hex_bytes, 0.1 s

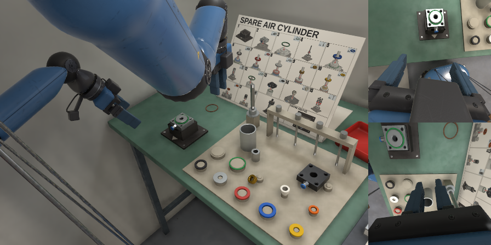R 30 463 736, -1 100 0, 62 0 78, 26. L -235 476 678, 45 86 23, 45 0 -89, 94. Base. Camera 1431, -10 61 78, 99 15 0

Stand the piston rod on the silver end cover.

7388BE79C80180B948BA4800800800800800800000800800800
